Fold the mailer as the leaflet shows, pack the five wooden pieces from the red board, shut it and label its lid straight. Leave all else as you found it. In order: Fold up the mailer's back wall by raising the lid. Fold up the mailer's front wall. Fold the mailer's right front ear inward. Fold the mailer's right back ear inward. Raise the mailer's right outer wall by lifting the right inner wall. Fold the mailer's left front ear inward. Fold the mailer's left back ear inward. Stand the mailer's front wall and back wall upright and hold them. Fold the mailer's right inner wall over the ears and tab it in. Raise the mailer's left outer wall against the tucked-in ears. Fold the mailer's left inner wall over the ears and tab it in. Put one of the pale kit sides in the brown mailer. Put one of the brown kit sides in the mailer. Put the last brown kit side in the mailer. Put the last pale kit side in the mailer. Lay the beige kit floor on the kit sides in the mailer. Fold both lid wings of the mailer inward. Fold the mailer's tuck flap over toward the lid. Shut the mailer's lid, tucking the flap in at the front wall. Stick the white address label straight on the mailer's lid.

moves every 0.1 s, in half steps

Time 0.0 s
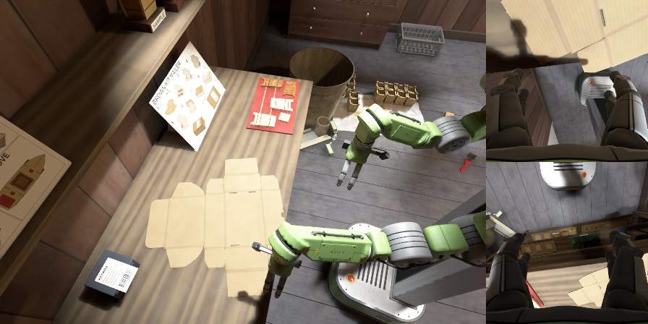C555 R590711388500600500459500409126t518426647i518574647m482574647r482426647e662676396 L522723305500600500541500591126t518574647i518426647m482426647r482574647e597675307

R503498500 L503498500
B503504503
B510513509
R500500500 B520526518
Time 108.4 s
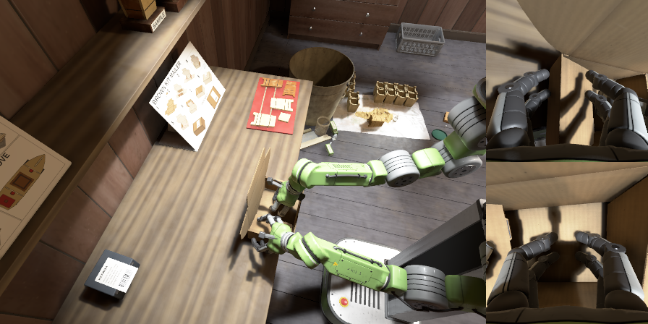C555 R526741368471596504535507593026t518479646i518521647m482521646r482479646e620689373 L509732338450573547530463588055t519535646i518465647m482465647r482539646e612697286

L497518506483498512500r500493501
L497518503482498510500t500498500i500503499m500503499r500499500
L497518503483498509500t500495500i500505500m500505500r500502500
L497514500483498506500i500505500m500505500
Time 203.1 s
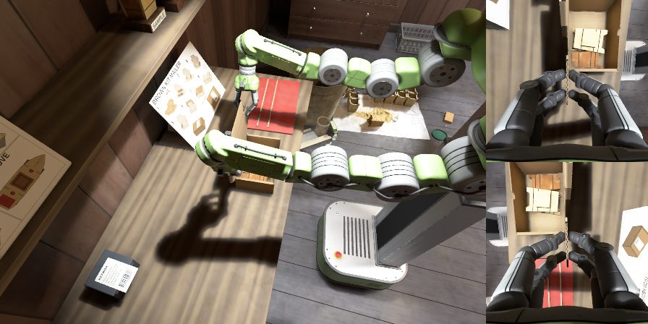C555 R497698452493593463402501521001t518492647i518508648m482508647r482492648e576653456 L483698383510593536597498478001t519509647i518492647m482493647r482510647e553652351

Rt500505498i500490495m500492496r500509496 Lr500498500
Rt500509495i500482491m500485492r500516492 Lt500492498i500510496m500508496r500494497
Rt500513493i500478488m500480489r500521489 Lt500487495i500517492m500516492r500486493
Ri500479489m500481490 Lt500484493i500522489m500521489r500481490
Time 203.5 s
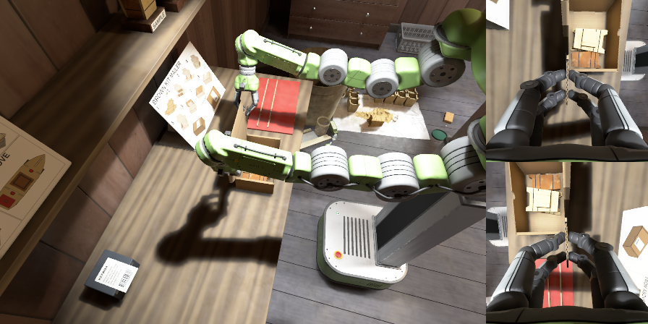C555 R497699452494593463402502521000t518493646i518506647m482507646r482493647e576653456 L483699383510593536597498478000t519507647i518493647m482494646r482508646e553652351

R506496500500502500500 L507498498500498500500
R511496497500516500500 L510498498500486500500
R515496495501530501500 L516498498500472500500
R520498494501536501500 L520498497499464501500m500519490
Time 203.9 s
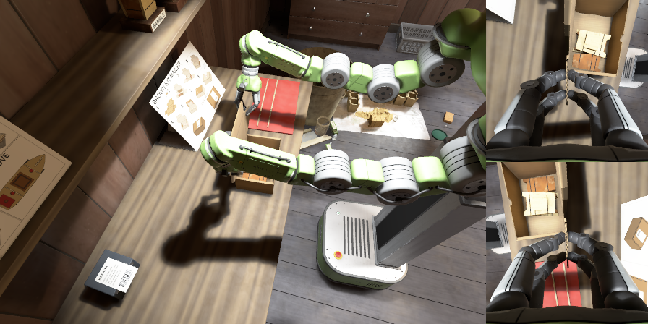C555 R499699452488593465406501535000t518492646i518506646m482507646r482493646e579656456 L484699383505593537600498491000t519507647i518494647m482494646r482508646e556656350

R521498493500538503500e531542491 L521498498500462503500
R520498491500540503500e528542488 L520498500500464503500
R517498491500540503500e527538487 L521498501501464501500
R515498490500538503500i500481490r500518490 L520498502501464501500
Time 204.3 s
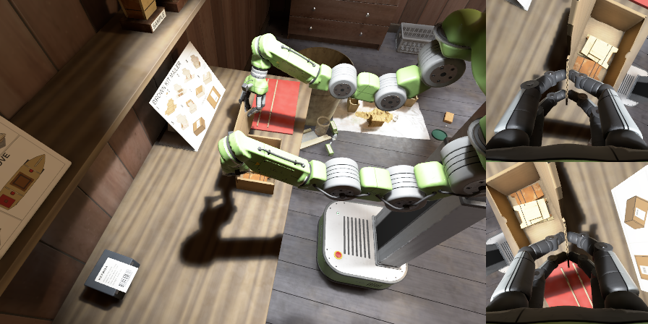C555 R502699450477593471420499561000t518492646i518505646m482507646r482494646e587666453 L488698383493593537598500518000t518507647i518494647m482494646r482507646e564665350

R517500488500538503500 L518500504501464501500
R518500487499538504500e515514490 L518498504501464501500e528536505
R517500486499538504500e528530482 L520500505501464504500e511520503
R517502486500538506500e513520490 L520500505501464504500e531532508
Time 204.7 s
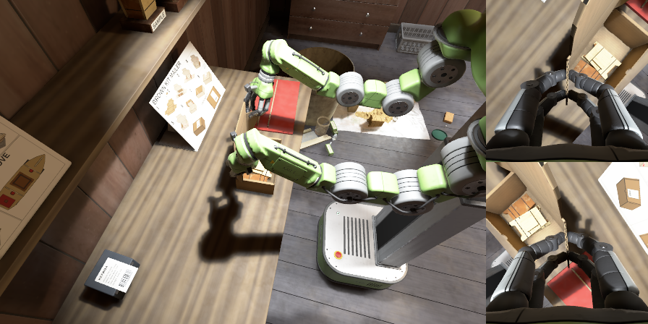C555 R505699448467592479441497580000t518492646i518506647m482507646r482494646e594672449 L491698384481592534590502543000t518507647i518494647m482494646r482507646e571672350

R517502486499538507500 L520500508503462506500
R515502484499538507500 L520500508504462504500
R515502484499538507500 L519500510504464504500t500485492r500484492
R514504483497538509500 L517502508503466506500
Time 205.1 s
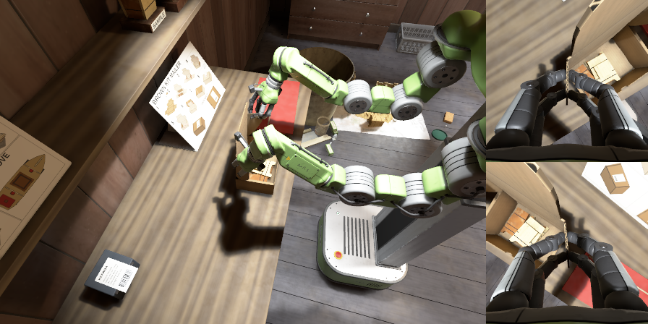C555 R507699446458590489466495594000t518492646i518506647m482507646r482494646e601678444 L494699385469590529575504566000t518507647i518493647m482494646r482507646e579679352

R514504483497538509500 L517502508503466506500
R512504481497538509500 L517502511506464506500
R511506483496538510500 L517502511506464506500
R511506483496536510500 L517502511507464507500
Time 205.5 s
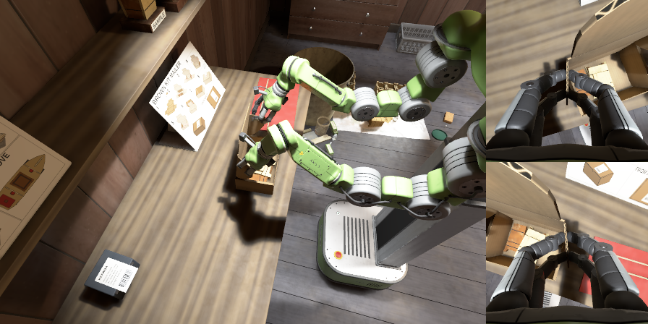C555 R510700443450587500494496600000t518492646i518506647m482507646r482494646e607682440 L498699386459588523554504584000t518507646i518493647m482494646r482507646e586684354

R511506483496536510500 L516502512506464508500
R510508481496536513500 L516504512506466508500
R510508481496536513500 L516504512507466507500
R510508481496536513500 L516504512509466508500
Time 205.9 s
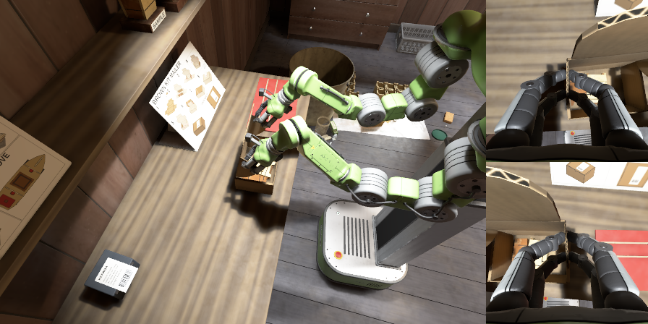C555 R511701439445583512521500598000t518492646i518506647m482507646r482494646e613686436 L500700388449585515531502595000t518507646i518493647m482494646r482507646e593688355

R510510484495534514500 L513504512509466508500
R517516488498520523500 L513504512509466508500
R525524491503504528500t500513493r500517491 L514506511510468510500
R531528494508498530500 L521512507509482520500
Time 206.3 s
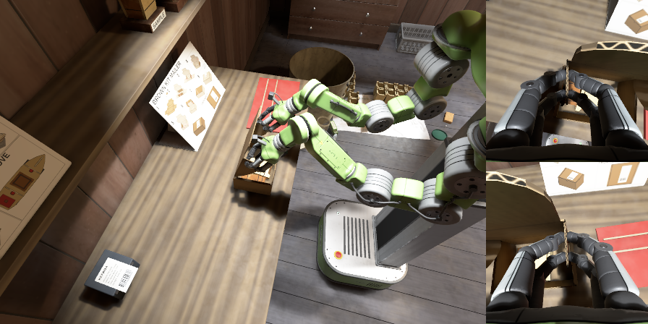C555 R515703438434573518532505595000t518492646i518506647m482507646r482493646e622693434 L503702390440580508508496600000t518506646i518493647m482494646r482508646e599691357

R530532495509496531500 L527516498508496527500
R527534495509496531500 L530520492505502530500
R525536494509496531500 L530524492505504530500
R523540494511496532500 L525526494505504530500
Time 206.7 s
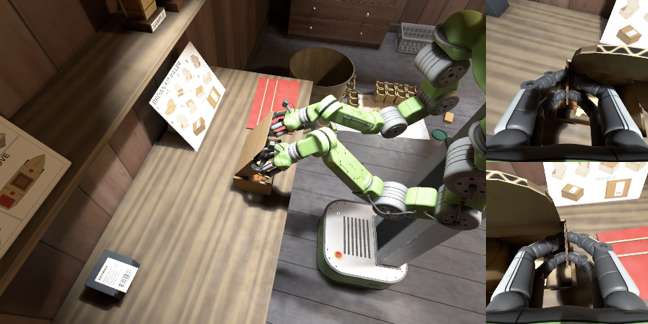C555 R520708437419555521529506596000t518492646i518506647m482507646r482493646e638703435 L508706389424564511510494599000t518506646i518493647m482494646r482508646e613703351

R520540497511496532500 L524528495505502530500
R518542498509498531500 L523528497503502531500
R517544500509498531500 L521530495503502531500
R514546500511498532500 L518532495505502530500
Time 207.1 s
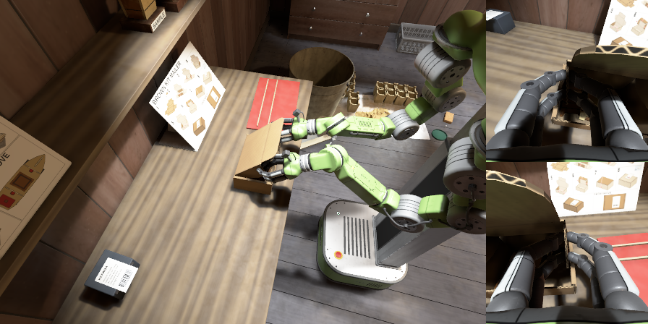C555 R524714436409534522526507596000t518492646i518505646m482507645r482493646e653710437 L512712388411544514513494599000t518507646i518494647m482494647r482508646e628711343

R513544498510496529500 L517532497505502530500
R507532498507496518500 L514532497503502531500
R501518499 L514530497503502528500
L508520500503504517500
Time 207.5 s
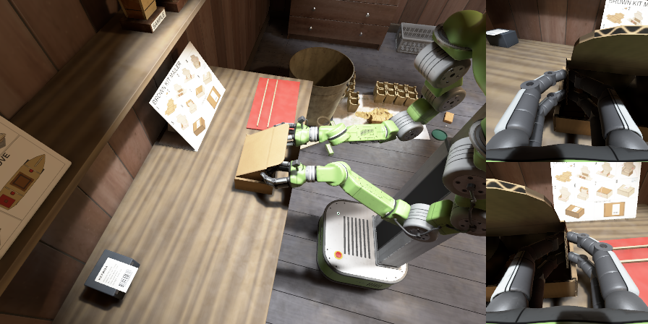C555 R525718436405523522524506597000t518492646i518506647m482507646r482493646e659713439 L515718387404524516515494599000t518506646i518493647m482494646r482508646e639715337

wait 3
Rt500507497i500490495m500491496r500509496 Lt500492497i500511495m500510496r500492497
Rt500501500i500499500m500499500r500501500 Lt500500501i500501500m500501500r500499500
Rt500499500i500501500m500501500r500499500 Lt500501500i500499500m500499500r500501500
Rt500498500i500501500m500501500r500498500 Lt500502500i500499500m500499500r500501500
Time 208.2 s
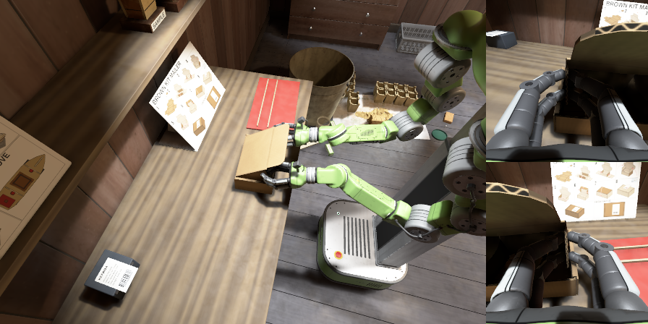C555 R525718436405522522524505597001t518491646i518508647m482509646r482492646e659713439 L515718387404523517516494598001t519508647i518491648m482492647r482509646e640715336

Rt500498499i500501499m500501499r500498499 Lt500502499i500499499m500499499r500502499
Rt500497500i500502500m500502500r500497500 Lt500503499i500498499m500498499r500503499
Rt500494500i500510499m500507499r500493500 Lt500508500i500491499m500491499r500508500
Ri500511500m500508500r500493501 Li500491499m500490500r500506501
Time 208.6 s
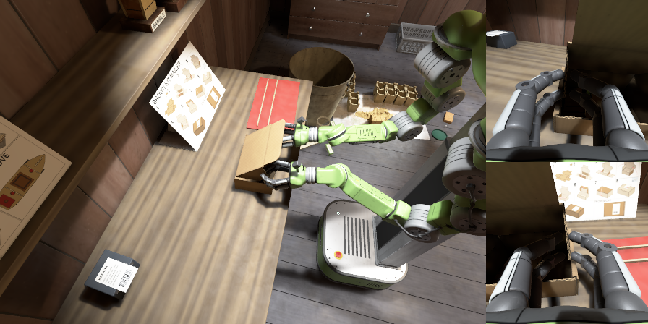C555 R525719436405523522524505597011t518486646i518513646m482514646r482487646e659713439 L515719387404523517516494598012t519514646i518486647m482486646r482514646e640715336

Ri500507500m500507500 Li500494500m500491500r500505501
Rt500498500i500502500m500503500 L503498500i500499500m500497500
R516490498499500499500t500499501m500500501 L517490497499500499500m500501500
R538478492498500493500r500499500 L539478494498500493500
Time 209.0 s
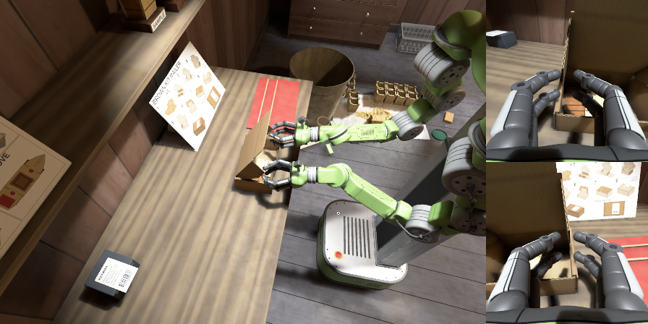C555 R527718436405524522524506597018t518483646i518518647m482518647r482484647e660713439 L517718387404524517516494599018t519517647i518483646m482482646r482517646e640715336

R556468488498500490500m500499500 L556468490498500490500
R562462485498500490500 L562464490498500490500
R565462485503498489500t500494500i500505500m500505500r500494500e536490518 L533470471495496479500
R569460483510494490500t500489500i500510500m500511500r500489500 L485484441494490461500e468488533
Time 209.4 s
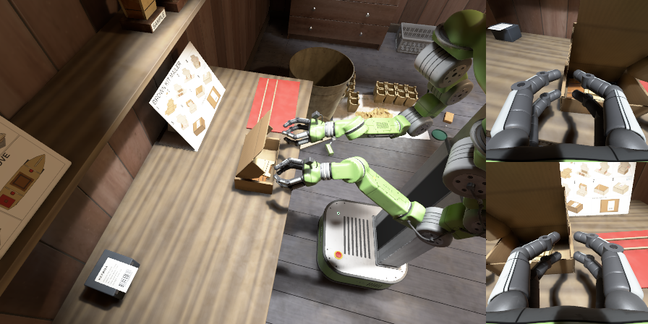C555 R540710432407531521523503597023t518480647i518520646m482520647r482481647e668710442 L526712382408537514513495599018t519517647i518483646m482483646r482517647e646711332

R556456482520486488500t500487500i500513500m500513500r500487500 L442494430492486448500
R534448482532478484500 L417496439493486444500
R507442481539474479500 L406496457499498449500
R487440482542472479500 L401500479513518460500
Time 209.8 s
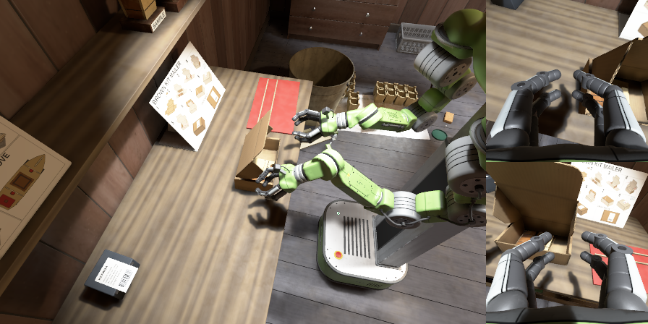C555 R546699428409539514506478597045t518469647i518531647m482531647r482470647e670706444 L508712371428568510508493599018t519517647i518483646m482483646r482517647e622707344

R476438482542470479500 L398504496528530468500
R471440484541472478500 L398506508533534471500
R470440482541472478500 L404508525533536474500
R470440485542472479500 L413510544533536474500
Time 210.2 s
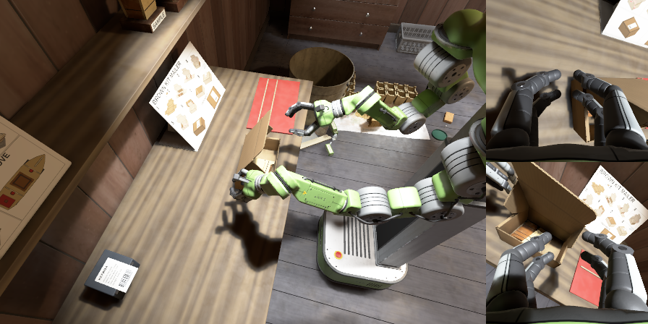C555 R539687424414550509480450584046t518469647i518531647m482531647r482469647e655702438 L487714375450576543528467590018t519517647i518483646m482483646r482517647e594695344

R470440485541472481500 L429512565532534472500
R470442485539472479500 L449514584532534472500
R470444482541472478500 L472516595533534474500
R468448478541472478500 L495518601533534474500
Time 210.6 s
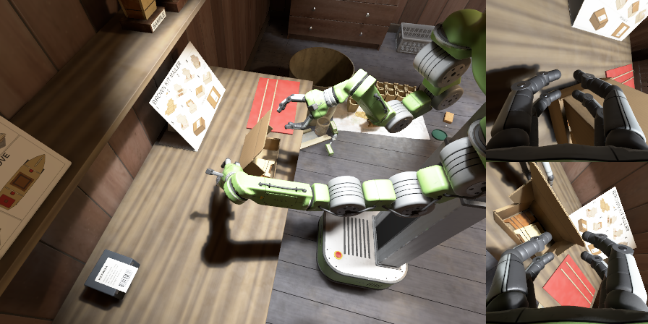C555 R532675421421560508455433559046t518469647i518531647m482531647r482469647e637692433 L478717393480569569539441570018t519517647i518483646m482483646r482517647e570680344

R465458470539472479500 L511520602528530477500
R462474461539472479500 L520520603521522484500
R462490453539472479500 L521516582513512490500
R465504450539470479500 L515510545
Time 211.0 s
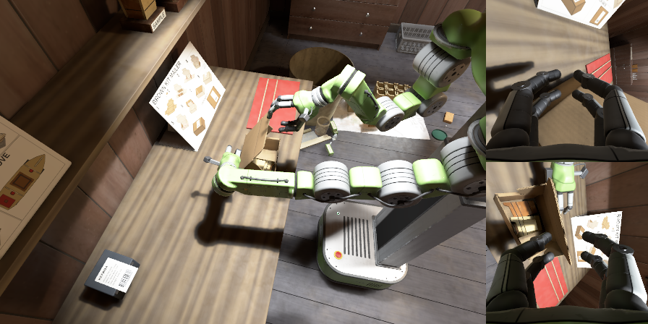C555 R524671412429570512435429527046t518469647i518531647m482531647r482469647e622681426 L481720411498561579541428556018t519517647i518483646m482483646r482517647e558670350

R475510459531476485500 L509502514501500499500
R490506479515490493500
Re481516490
Re486520495
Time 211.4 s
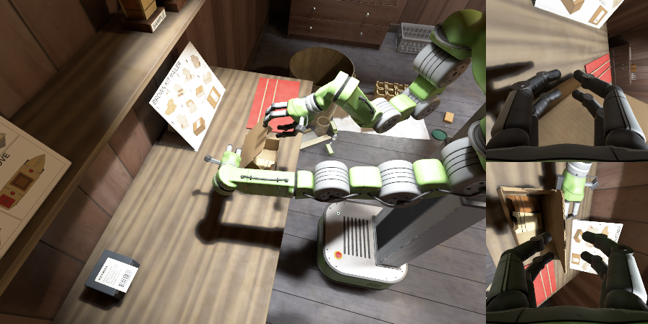C555 R521673408432572515429431514046t518469647i518531647m482531647r482469647e617678422 L481720412498560580541428556018t519517647i518483646m482483646r482517647e558670351

hold
hold
hold
hold
R480528503499498499500 L507504507
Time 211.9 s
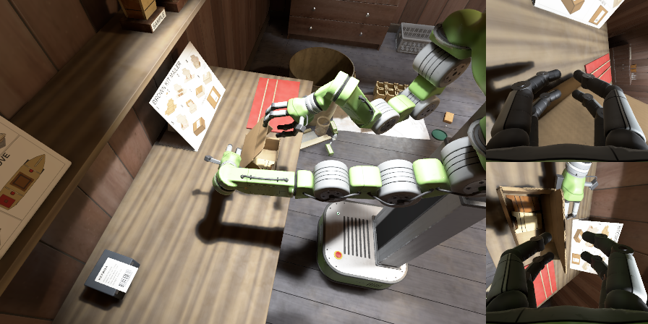C555 R521673408432572514429431515046t518469647i518531647m482531647r482469647e616680421 L481720412498561580541428556018t519517647i518483646m482483646r482517647e558670351

R461554506500498497500t500503500i500497500m500497500r500503500 L510512513
R465552508t500509500i500492500m500492500r500509500 L512516517
R479536505t500512500i500488500m500488500r500512500e494508503 L512514517e506518508
R489526503t500502499i500498499m500497499r500503499 L512512517e506516508
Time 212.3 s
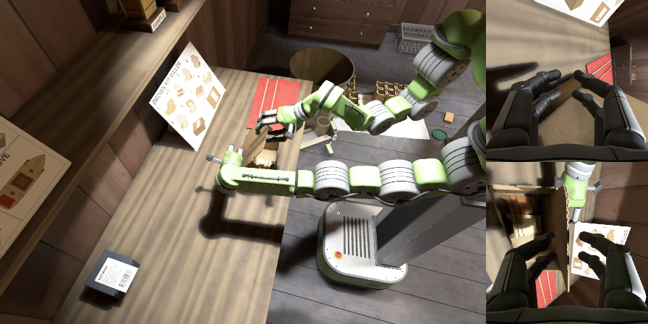C555 R514683409433573514428432514032t518477647i518525647m482525647r482476647e614682423 L483724415498561580540428556018t519517647i518483646m482483646r482517647e560672353

R492524503t500507498i500491498m500490498r500509498e499506501 L513510515e503510508
R496512501t500505500i500496500m500496500r500504500 L510506510e501502504
Rt500504501i500497501m500497501
Rt500503501i500498501m500497501r500503501
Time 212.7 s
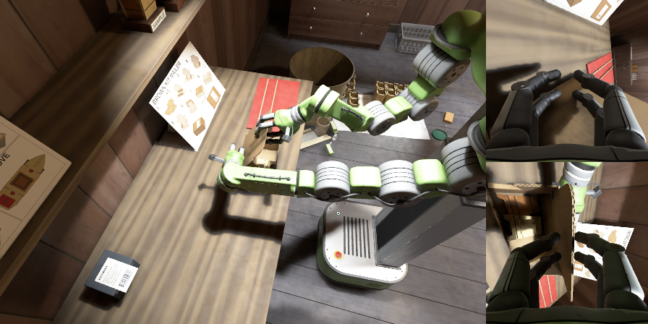C555 R512686409433573514428432514020t518483647i518519646m482518646r482482646e615683423 L484726417498561580541428556018t519517647i518483646m482483646r482517647e561674354

Rt500505500i500496500m500496500r500504500
Rt500506500i500495500m500495500r500505500
Rt500505500i500495500m500495500r500505500
Rt500505500i500496500m500495500r500505500
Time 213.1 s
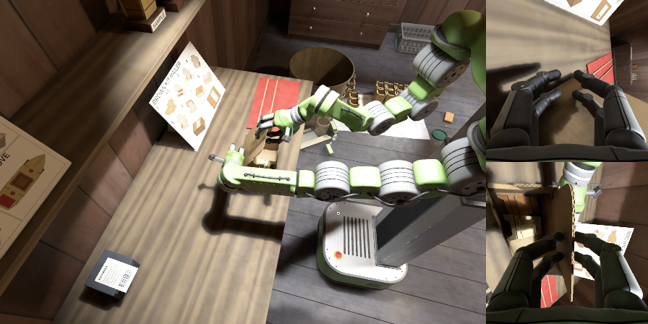C555 R512686409433573514428432514010t518489647i518515646m482514647r482487647e615683423 L484725417498561580541428556018t519517647i518483646m482483646r482517647e561674354

Rt500505500i500495500m500495500r500505500
Rt500506500i500495500m500495500r500505500
Ri500495500m500495500r500505500
Rt500501499i500495500m500499500r500505500
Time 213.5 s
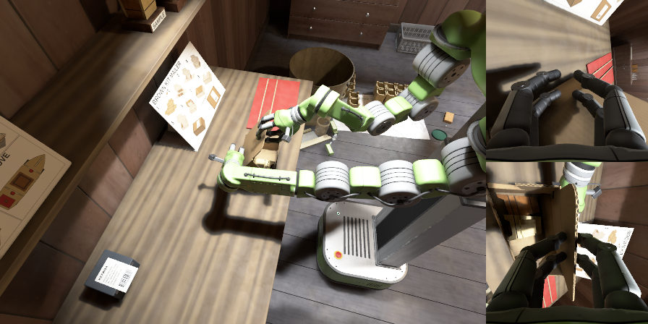C555 R512686409433573514428432514001t518493648i518510647m482510647r482492647e615683423 L484725417498561580541428556018t519517647i518483646m482483646r482517647e561674354

Rt500506497i500493497m500493497r500506497
Rt500512494i500485492m500484492r500514492
Rt500517491i500478487m500477487r500521487
Ri500478488r500521488
R504498501500500503500m500478488r500520489
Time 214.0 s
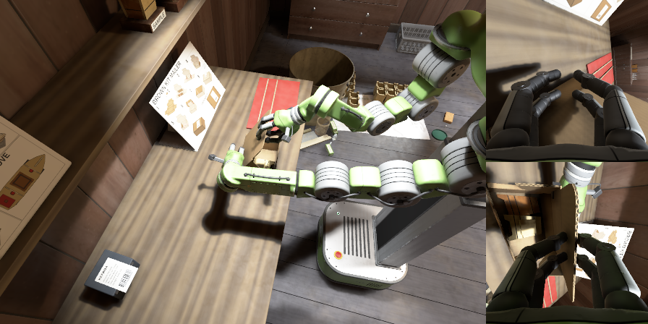C555 R512686409433573514428432514000t518495646i518509646m482508646r482494646e615683423 L484726417498561580540428556018t519517647i518483646m482483646r482517647e560674354

R506500500503500517500
R510504498506500534500
R511506500507500542500
R511506500508500544500
